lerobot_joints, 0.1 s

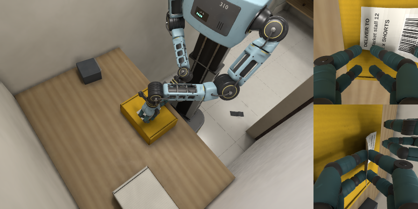R joints -15 0 -49 87 -68 -58 82, 382 -14 126, 81 -13 -57, 56 -9 82, 0, tips 18 -2 130, 19 8 130, -19 5 130, -19 -5 128. L joints 34 2 -54 68 25 -84 39, 472 10 135, 8 -1 -100, -99 15 -8, 11, tips 18 14 131, 19 -13 131, -19 -14 131, -19 13 131. Torso joints 922. Base. Camera 902 279 1129, -45 -25 -86, -65 75 12
{"right_j1.pos": -14.6, "right_j2.pos": -0.3, "right_j3.pos": -49.0, "right_j4.pos": 87.5, "right_j5.pos": -67.7, "right_j6.pos": -58.4, "right_j7.pos": 82.1, "right_grip.pos": 0, "right_thumb_x.pos": 18.4, "right_thumb_y.pos": -2.5, "right_thumb_z.pos": 129.8, "right_index_x.pos": 18.6, "right_index_y.pos": 7.7, "right_index_z.pos": 130.5, "right_middle_x.pos": -18.6, "right_middle_y.pos": 5.5, "right_middle_z.pos": 129.8, "right_ring_x.pos": -18.6, "right_ring_y.pos": -4.9, "right_ring_z.pos": 128.0, "left_j1.pos": 33.8, "left_j2.pos": 2.5, "left_j3.pos": -53.9, "left_j4.pos": 67.9, "left_j5.pos": 25.1, "left_j6.pos": -84.5, "left_j7.pos": 38.6, "left_grip.pos": 10, "left_thumb_x.pos": 18.4, "left_thumb_y.pos": 13.9, "left_thumb_z.pos": 130.8, "left_index_x.pos": 18.6, "left_index_y.pos": -13.5, "left_index_z.pos": 130.8, "left_middle_x.pos": -18.6, "left_middle_y.pos": -13.5, "left_middle_z.pos": 130.8, "left_ring_x.pos": -18.6, "left_ring_y.pos": 13.3, "left_ring_z.pos": 130.7, "t1.pos": 922.2, "forward.pos": 0.0, "left.pos": 0.0, "turn_left.pos": 0.0}

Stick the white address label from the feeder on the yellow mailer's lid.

{"right_j1.pos": -14.7, "right_j2.pos": -0.4, "right_j3.pos": -49.4, "right_j4.pos": 85.1, "right_j5.pos": -68.9, "right_j6.pos": -57.8, "right_j7.pos": 84.7, "right_grip.pos": 0, "right_thumb_x.pos": 18.5, "right_thumb_y.pos": 14.3, "right_thumb_z.pos": 120.1, "right_index_x.pos": 18.6, "right_index_y.pos": -24.2, "right_index_z.pos": 108.5, "right_middle_x.pos": -18.6, "right_middle_y.pos": -20.5, "right_middle_z.pos": 111.8, "right_ring_x.pos": -18.6, "right_ring_y.pos": 14.2, "right_ring_z.pos": 116.9, "left_j1.pos": 34.7, "left_j2.pos": -4.3, "left_j3.pos": -55.1, "left_j4.pos": 57.8, "left_j5.pos": 25.1, "left_j6.pos": -82.4, "left_j7.pos": 38.8, "left_grip.pos": 10, "left_thumb_x.pos": 18.4, "left_thumb_y.pos": 14.1, "left_thumb_z.pos": 130.9, "left_index_x.pos": 18.6, "left_index_y.pos": -13.8, "left_index_z.pos": 130.9, "left_middle_x.pos": -18.6, "left_middle_y.pos": -13.9, "left_middle_z.pos": 130.9, "left_ring_x.pos": -18.6, "left_ring_y.pos": 13.6, "left_ring_z.pos": 130.8, "t1.pos": 922.2, "forward.pos": 0.0, "left.pos": 0.0, "turn_left.pos": 0.0}
